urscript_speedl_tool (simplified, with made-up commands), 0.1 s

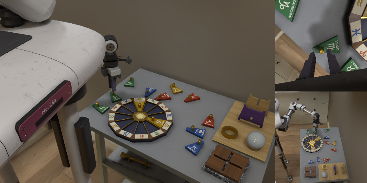R -116 679 1025, 0 100 0, 47 0 -88, 27. Base. Camera 1609, 0 57 82, 100 -1 0

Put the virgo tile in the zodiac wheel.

speedl(in_tool([0.003, -0.006, 0.052, 0.00, 0.00, 0.00]), a=5)
rq_move(191)
set_base([0.000, 0.000, 0.00])
